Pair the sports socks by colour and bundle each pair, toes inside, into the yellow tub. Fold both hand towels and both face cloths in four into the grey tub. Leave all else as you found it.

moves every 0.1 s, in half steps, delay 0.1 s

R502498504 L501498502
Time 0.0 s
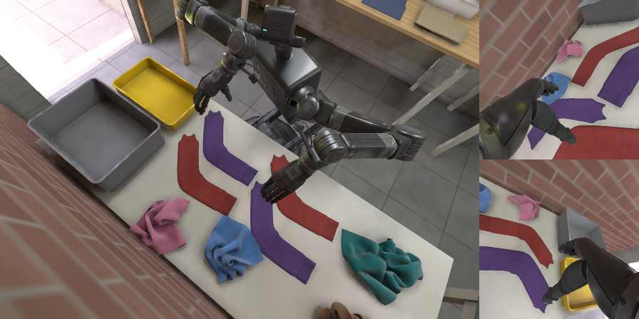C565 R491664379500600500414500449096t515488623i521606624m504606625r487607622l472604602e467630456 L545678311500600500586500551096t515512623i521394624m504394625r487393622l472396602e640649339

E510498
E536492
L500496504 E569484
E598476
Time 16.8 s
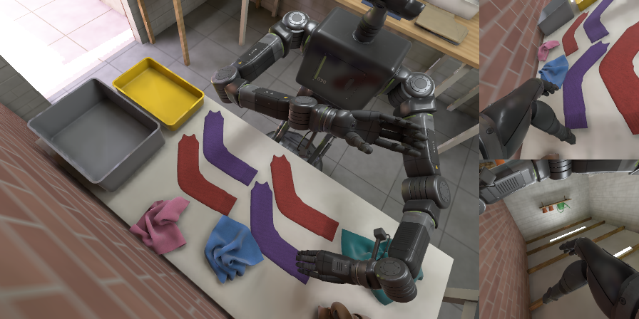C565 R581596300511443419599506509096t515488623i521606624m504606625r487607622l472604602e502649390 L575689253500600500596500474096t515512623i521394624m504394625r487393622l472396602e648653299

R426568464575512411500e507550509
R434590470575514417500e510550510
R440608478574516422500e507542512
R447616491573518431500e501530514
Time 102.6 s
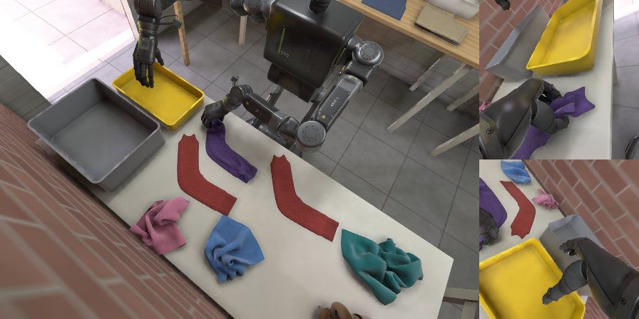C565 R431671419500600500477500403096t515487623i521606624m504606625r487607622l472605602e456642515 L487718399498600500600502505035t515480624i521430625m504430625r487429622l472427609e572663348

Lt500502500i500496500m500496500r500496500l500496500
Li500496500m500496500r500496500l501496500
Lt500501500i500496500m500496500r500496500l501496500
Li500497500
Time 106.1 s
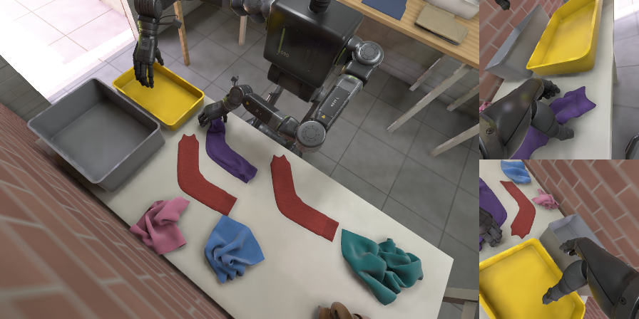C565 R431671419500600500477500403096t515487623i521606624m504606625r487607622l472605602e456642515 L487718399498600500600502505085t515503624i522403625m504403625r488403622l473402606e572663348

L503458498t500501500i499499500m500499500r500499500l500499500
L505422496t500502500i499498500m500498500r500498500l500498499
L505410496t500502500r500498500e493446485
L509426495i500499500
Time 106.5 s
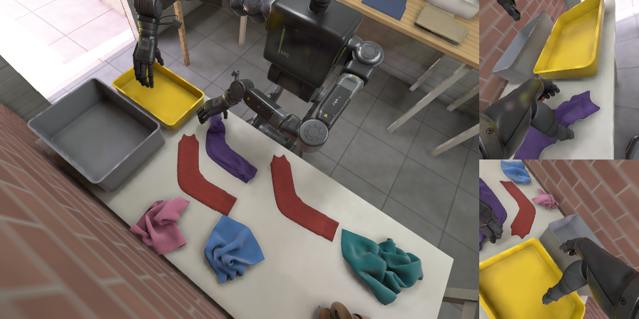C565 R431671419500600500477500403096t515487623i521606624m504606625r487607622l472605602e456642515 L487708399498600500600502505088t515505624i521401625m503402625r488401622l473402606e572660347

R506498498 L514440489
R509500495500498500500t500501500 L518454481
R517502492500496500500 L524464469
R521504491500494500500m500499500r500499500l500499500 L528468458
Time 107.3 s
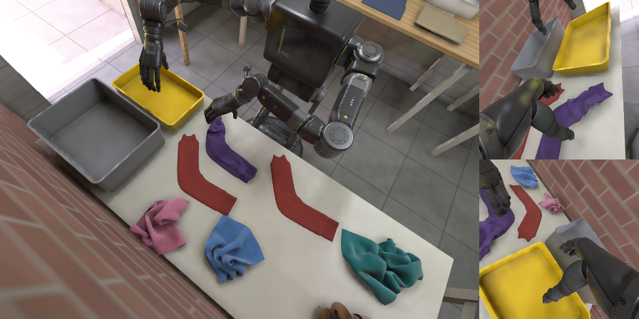C565 R437674416500600500483500401096t515488623i521606624m504605625r487606622l472603602e455644513 L497691385498600500600502504089t515505624i521401625m503401625r488401622l473401605e583649337

R542514480500490500500r500500499 L553478428e575480469
R544514478500490500500 L557480427e580486473
R546514477500490500500l499502499 L560480428e584486477
R547516476500490500500t500501500l499502499 L563482431500502497500
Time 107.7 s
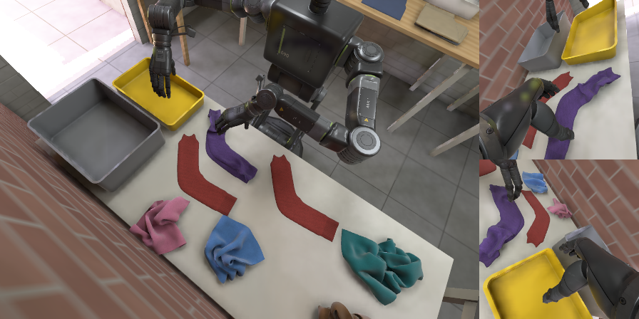C565 R446677411500600500491500400096t515489623i521605625m504605625r487605621l473601604e454647511 L509687370499600500600501504089t515505624i521401625m503401625r488401622l473401605e599645331

R547516476500492500500r500499501 L563482438
R548518477500492500500t500501501i500499500m500499500 L562480443
R547520479498494501500 L562480449500498500500
R550522479498494501500m500499500r500499500l500499500 L561480452500496500500
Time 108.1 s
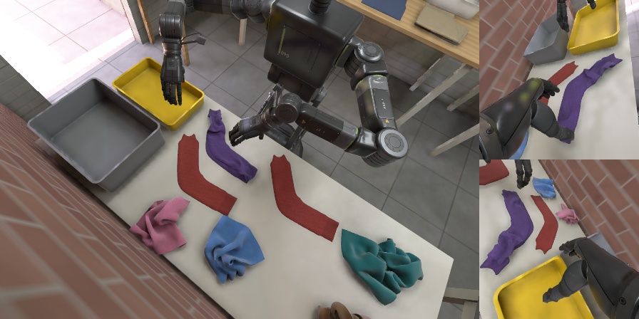C565 R456681406500600500497500400096t515490623i521604625m504604625r487605622l472603603e453651506 L522684358500600500600500503089t515505624i521401625m503401625r488401622l473401605e617642328

R554526478 L564482452500494500500
R557530476500496500500t500501500i500499500m500499500l500499500 L566484451500492500500e579486510
R559534474500494500500l501498501 L566484451500490500500e574484513
R563536473i500499501m500499500r500499500l501498502 L565484449500488500500
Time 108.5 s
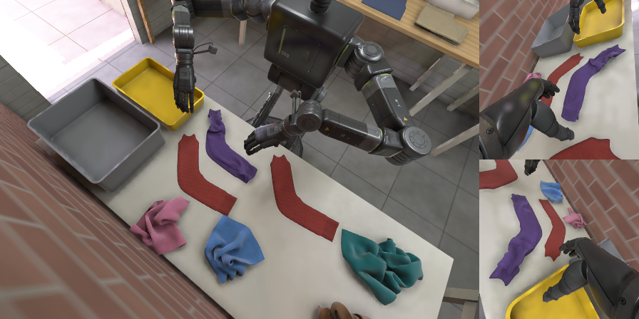C565 R467687402500600500500500400096t515491624i521603625m504603625r487604622l472602603e453656502 L535680348499600500600501508089t515505624i521401625m503401625r488401622l473401605e633640330

R566540474497496500500 L566486448500488500500
R569540474497496500500t500501500m500499500r500499500 L567484450502486499500
R570544473499496498500l500501500 L567486450500484497500
R567542473500496500500 L563488453499486498500
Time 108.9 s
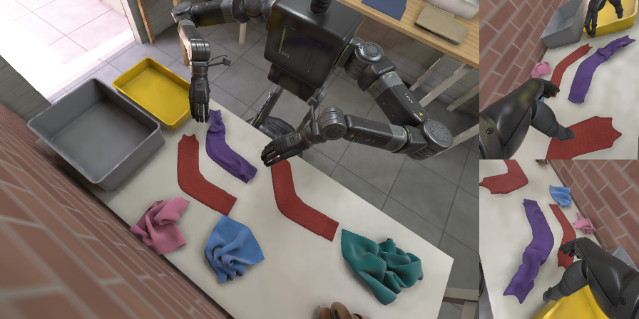C565 R480696396500600499503499400096t515492624i521602625m504602625r487603622l473600605e453664495 L549677337499600500598500518089t515505624i521401625m503401625r488401622l473401605e649639334

R543526484 L541492471500492500500
R516508495 L514496489500496500500
L500498500
hold
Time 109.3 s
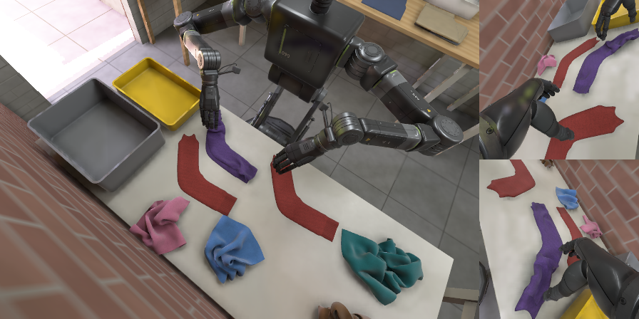C565 R488701394500600499504499400095t515492624i521602625m504602625r487603622l473600605e455671488 L556676332499600500597501523089t515505624i521401625m503401625r488401622l473401605e658638338

hold
hold
L498498501
R498500501
hold
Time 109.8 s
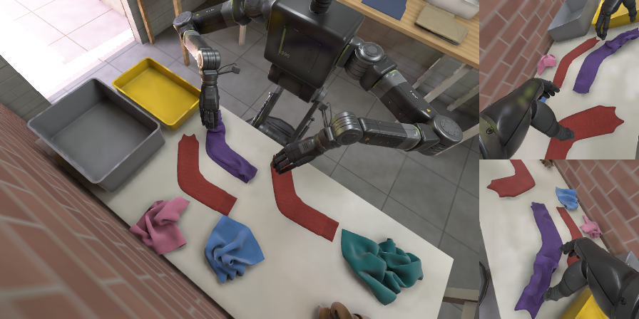C565 R488701394500600499504499400095t515492624i521602625m504602625r487603622l473600605e455671488 L556676332500600500597500523089t515505624i521401625m503401625r488401622l473401605e657638338

hold
hold
R502512503t500503501r500498500l499500500
R504524505i500498500m500497500l499499500
R505532506t500505501i500499500m500499500r500497500
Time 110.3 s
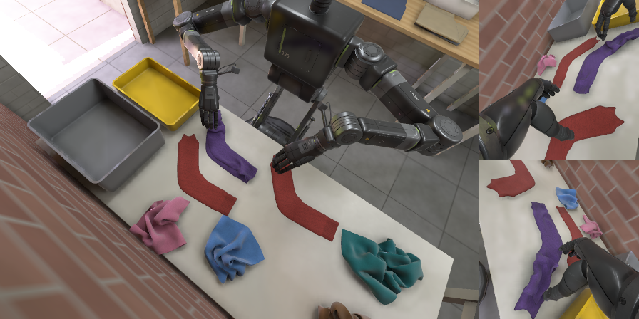C565 R488702394500600499504499400095t515493624i521602625m504602625r487602622l473599605e455671489 L556676332500600500597500523089t515505624i521401625m503401625r488401622l473401605e657638338

R504528505t500511501i500497501m500497500r500496500l500499500
R502526503t500502500i500496500m500496500l500501499
R501524502t500506501i500495501
R501522502t499496499i500501499
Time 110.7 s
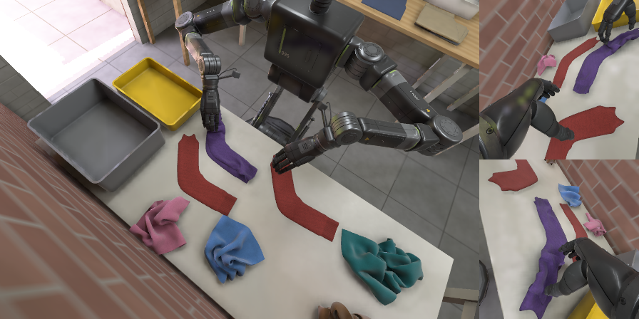C565 R488708395500600499504499400082t516501625i521598626m504599625r487598622l473594607e457673491 L556676332500600500597500523089t515505624i521401625m503401625r488401622l473401605e657638338

R501518502t500499499i500502499
R501516502t500508500i500497500m500497500
R501516502t500497500i500499500m499500500
R500516500m500501500
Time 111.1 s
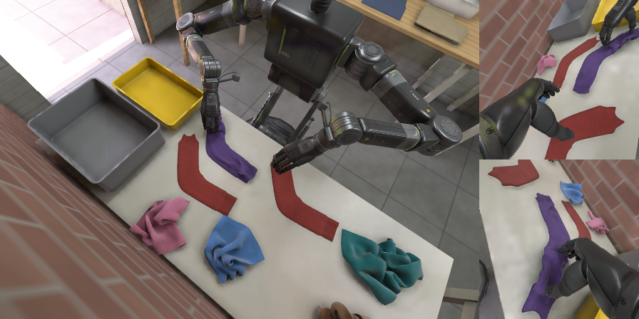C565 R488713395500600499504499400080t515501625i521597626m504596625r487597622l473594607e458675492 L556676332500600500597500523089t515505624i521401625m503401625r488401622l473401605e657638338

R498514501
R498512501
R501510502i500501500m500499500r500498500l499502499
R501508502t500504500i500498500m500498500r500494500l499499500
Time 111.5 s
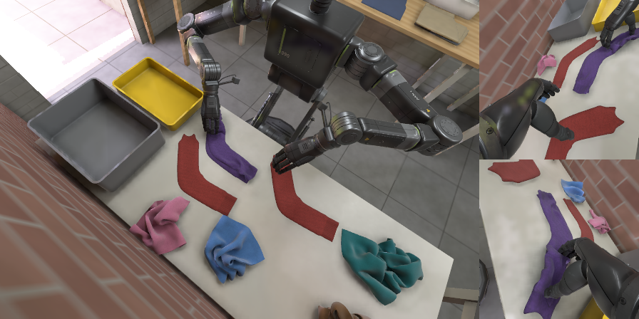C565 R488716395500600499504499400085t515497625i521597626m504597625r487597622l473594607e458676492 L556676332500600500597500523089t515505624i521401625m503401625r488401622l473401605e657638338

R500506500t500511501i500495501m500496500r500495500
R500504500t501523501i500488501m500493500
R502502499t501533498i500482501m500490500r500498500l499502500
R499502498t502530496i500483500m500490500r500497500l499501500
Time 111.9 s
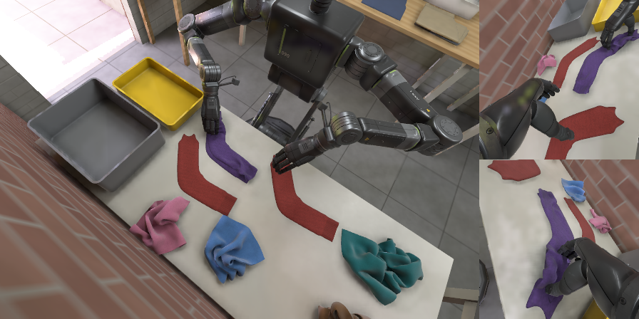C565 R488717395500600499504499400070t515507626i521592626m504593625r487592622l473590609e459677492 L556676332500600500597500523089t515505624i521401625m503401625r488401622l473401605e657638338

R499502498t502523494i500484498m500487499r500493500l500496500
R499502498t501514494i500482496m500482498r500488500l500490501
R499502498500500500500t500504498i500487497m500485499r500488500l500491500
R499500498t499493502i500499500m500496501r500494500l500496500
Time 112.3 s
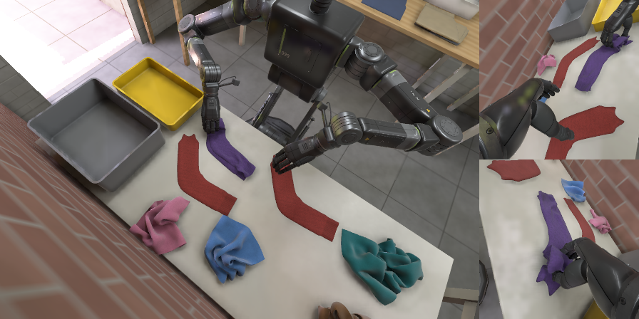C565 R488717394500600499504499400020t517539620i521571625m504576624r487585622l473585609e459677492 L556676332500600500597500523089t515505624i521401625m503401625r488401622l473401605e657638338

Rt498486504i500505501r500495500l500495500
R502498499t498477504i500513501m500510501r500502500l500501500
R500500497t499488502i500505501m500503501r500496500l500495500
R500500497t500489501i500509501m500507501r500502500l500502500
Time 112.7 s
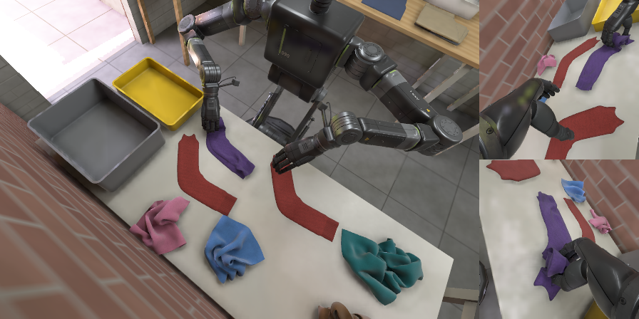C565 R488717394500600498504498400031t515526624i521571625m504573625r487577622l472579609e459677491 L556676332500600500597500523089t515505624i521401625m503401625r488401622l473401605e657638338

R500500497i500504500m500503500r500499500l500500499
R500500497t500492500i500507500m500506500r500504500l500504500
Rt500497500i500502500m500502500r500500499l501500500
R500500497r500499500l500499500
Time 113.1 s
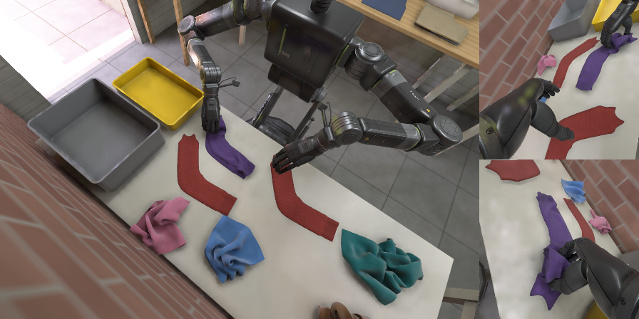C565 R489717393500600498504498400048t515515624i521579625m504579625r487578622l472580609e459677491 L556676332500600500597500523089t515505624i521401625m503401625r488401622l473401605e657638338

R500500497t500507500i500497500m500499500r500495500l500495500
R500500497t501520497i500491499m500495499
R500500497t502531492i500485497m500492498
Rt503534489i500481496m500489498r500497500l500497500
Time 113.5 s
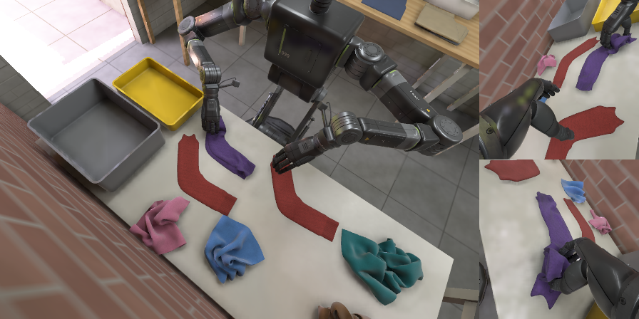C565 R489717392500600498504498400041t515521624i521577625m504578625r487575622l472577609e459678490 L556676332500600500597500523089t515505624i521401625m503401625r488401622l473401605e657638338

R499500498t502524491i500485497m500490499r500495500l500495500
R499498498t501511496i500490498m500492499r500493500l500493500
R500498497t501506499m500494500r500493500l500493500
Rt500504500i499492499r500494500l500494500
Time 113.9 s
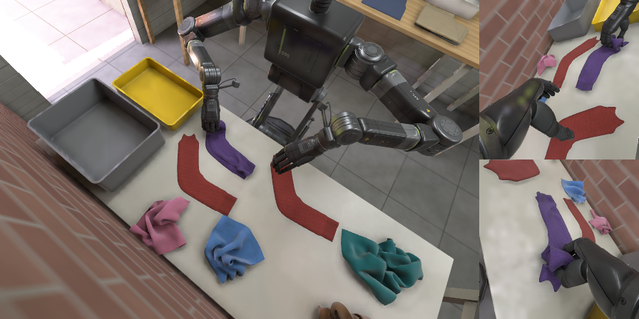C565 R489718392500600499504499400004t517546618i521564624m504566623r487569622l472571609e459678489 L556676332500600500597500523089t515505624i521401625m503401625r488401622l473401605e657638338

R500500497t500504500m500496500r500495500l500495500
Ri499492498m500496499r500496500l500496500
R500500497t501507497i500490497m500495499r500496500l500496500
Rt501508497
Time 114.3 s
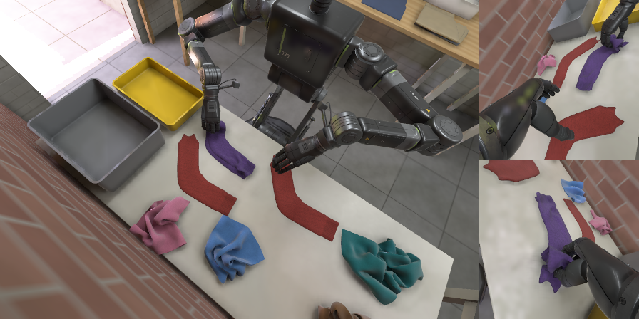C565 R489718391500600499504499400004t516544620i521563624m504564624r487563622l472564609e459678489 L556676332500600500597500523089t515505624i521401625m503401625r488401622l473401605e657638338

R500500497t501512495i500488497m500494499
R500500497t502518491i499484495m501493497
R500500497t502520490i499483494m501492497r500498500l500499500
R499500498m501492497l500498500
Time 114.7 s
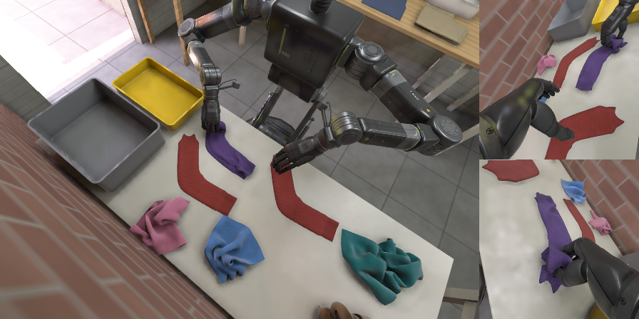C565 R489717390500600498504498400003t517545620i521563625m504562625r487560622l472562609e459679488 L556676332500600500597500523089t515505624i521401625m503401625r488401622l473401605e657638338

R499500498t502520490i499482494m500491497r500498500
R499500496
Rt502521489i499481493r500498500
Rm500491497l500499500
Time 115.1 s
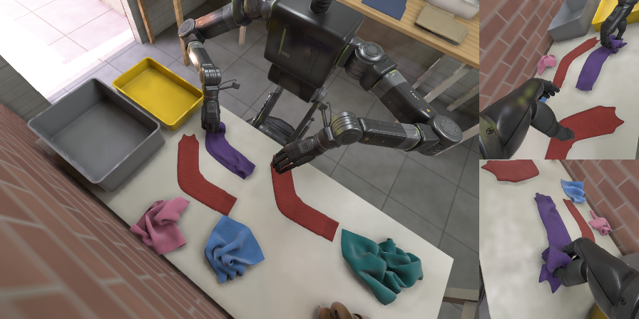C565 R489717390500600498504498400002t517545620i520563625m504561625r487559622l472560609e459679487 L556676332500600500597500523089t515505624i521401625m503401625r488401622l473401605e657638338

Rt503522489i500481493r500498500
hold
Ri500480493m501491496l500499500
Rt503523488m501490496r500498499
hold
Ri501479492l501499500
hold
Ri500479492
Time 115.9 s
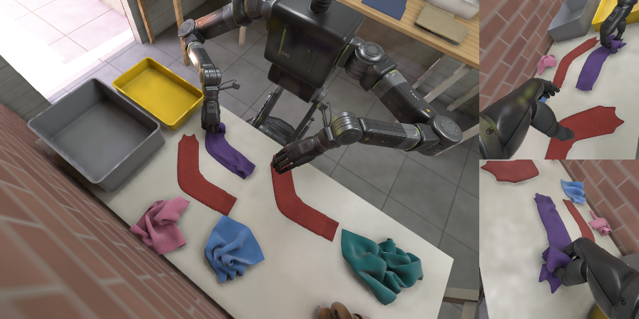C565 R489717389500600498505498400002t517545621i520563626m504561625r487556622l472558609e459679487 L556676332500600500597500523089t515505624i521401625m503401625r488401622l473401605e657638338

Rl500499500
hold
R500494500
R500480497
R501470494
R499466493t502524488m501490496
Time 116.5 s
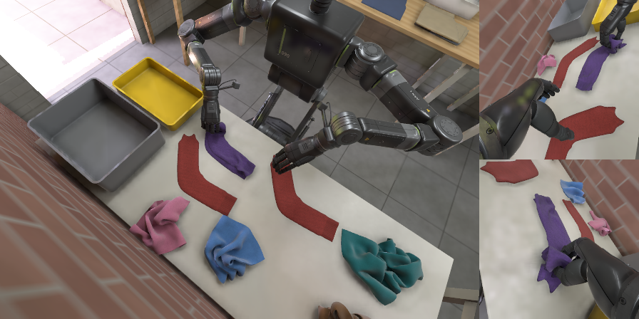C565 R489716389500600499504499400002t518545621i522563626m504560625r487556621l473557609e459679486 L556676332500600500597500523089t515505624i521401625m503401625r488401622l473401605e657638338

R499466493r500499500
R499466493r500498500
R501466492t502524487i498478491m500489495l500499500
R501466492
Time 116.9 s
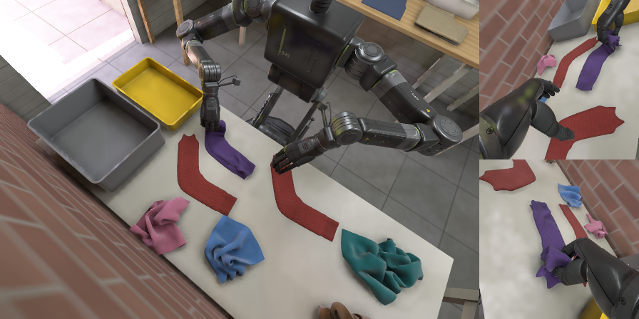C565 R489709387500600499504499400002t518545621i522563626m504561626r487556622l473557609e458677483 L556676332500600500597500523089t515505624i521401625m503401625r488401622l473401605e657638338

R499466493
R501466494m501489495
R501466494e490484485
R501466494
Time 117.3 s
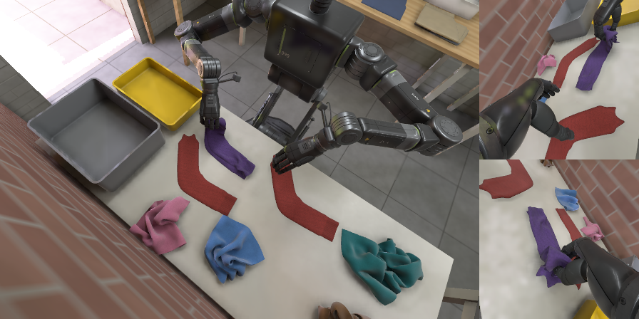C565 R489702386500600499504499400001t518545621i522563626m503560626r487555622l472556609e456675480 L556676332500600500597500523089t515505624i521401625m503401625r488401622l473401605e657638338

R499474496
hold
hold
hold
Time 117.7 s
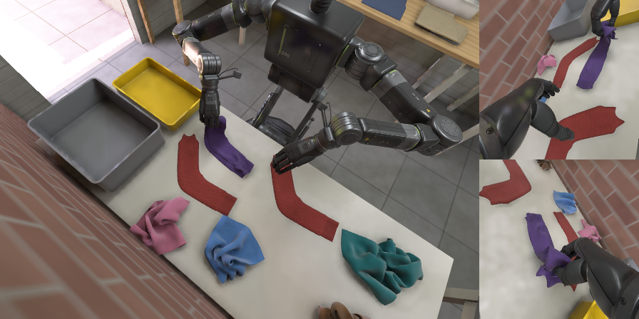C565 R489698384500600499504499400001t518545621i522563626m504560626r487555622l472556609e455673477 L556676332500600500597500523089t515505624i521401625m503401625r488401622l473401605e657638338

hold
R502496499
R510484490500492500500
R517470479500484500500
R522462473501482502500
R523464472501482502500
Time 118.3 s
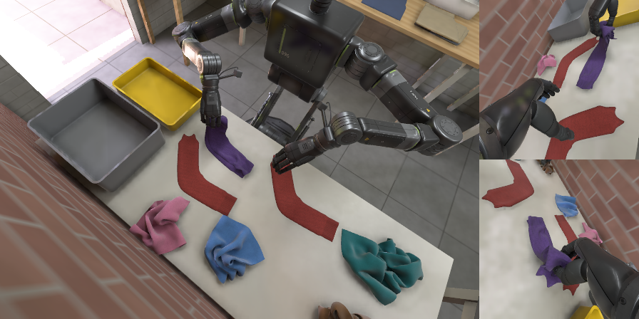C565 R491695382500600499510499401001t518545621i522563626m504560626r487555622l472556609e455673473 L556676332500600500597500523089t515505624i521401625m503401625r488401622l473401605e657638338

R525466473500480500500
R523468474502482499500
R523470474502482499500
R525474473500482500500
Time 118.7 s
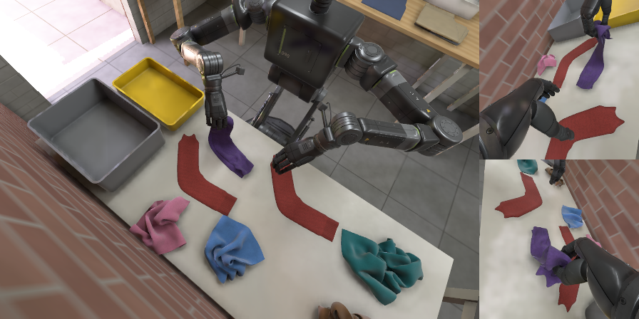C565 R496688376500600500523500403001t518545621i522563626m504560626r487555622l472556609e455671463 L556676332500600500597500523089t515505624i521401625m503401625r488401622l473401605e657638338

R526476475500482500500
R526476475498482501500
R527476473499482498500
R527478473499484498500
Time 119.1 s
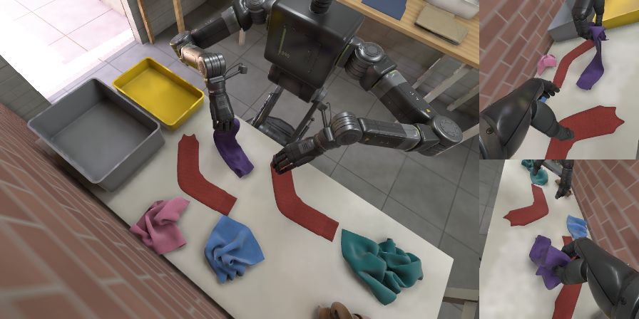C565 R501683370500600500536500407001t519545621i522563626m504560626r487554622l472556609e457668453 L556676332500600500597500523089t515505624i521401625m503401625r488401622l473401605e657638338

R527478473500482500500
R527482473498482501500
R526486475498484501500
R526490475499484498500
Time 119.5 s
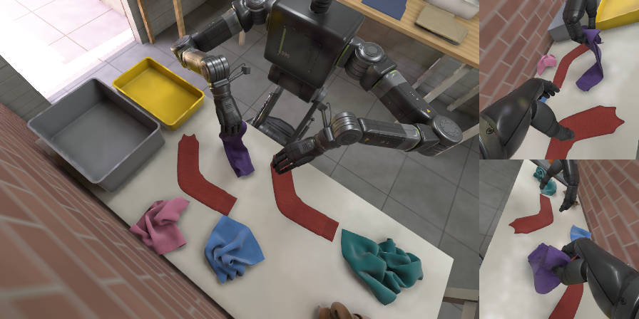C565 R507679364500600500548500412001t519545621i522563626m504560626r487554622l472556609e459666444 L556676332500600500597500523089t515505624i521401625m503401625r488401622l473401605e657638338

R527494476499484498500
R527498476500486500500
R526502477500486500500
R526504477500486500500
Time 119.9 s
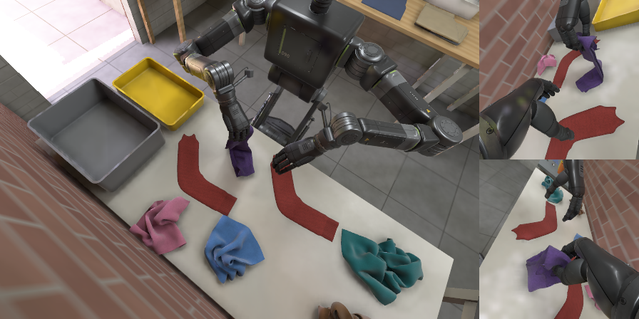C565 R513678359500600500557500418001t519545621i522563626m504559626r487554622l472556609e463665437 L556676332500600500597500523089t515505624i521401625m503401625r488401622l473401605e657638338

R525508480497488500500
R524510481497488500500
R514506489
R505500496
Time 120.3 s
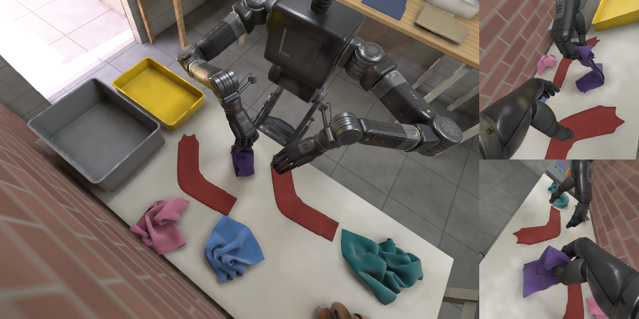C565 R518680354500600500565500424001t519545621i522563626m504559625r487554622l472556609e467666432 L556676332500600500597500523089t515505624i521401625m503401625r488401622l473401605e657638338

R500498503500500500500
hold
hold
hold
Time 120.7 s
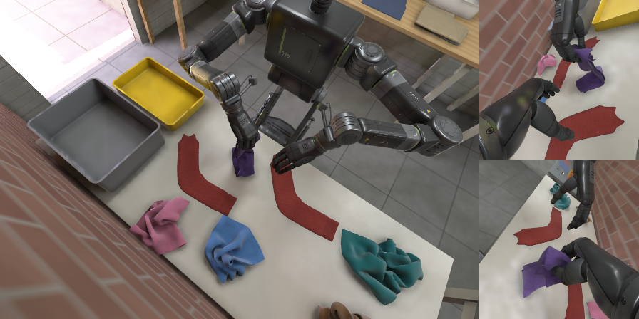C565 R519681353500600500565500424001t519545621i522563626m504559625r487554622l472556609e467666431 L556676332500600500597500523089t515505624i521401625m503401625r488401622l473401605e657638338

hold
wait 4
R503500485500508500500
R507506467500514500500
R510510457500518500500
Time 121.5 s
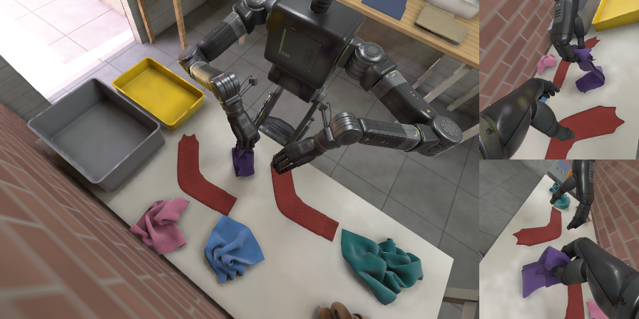C565 R519681352500600500564500423001t519545621i522563626m504559625r487554622l472556609e468666430 L556676332500600500597500523089t515505624i521401625m503401625r488401622l473401605e657638338

R508512458500518500500
R507512464498518501500
R506514465498518501500
R506516465500520500500
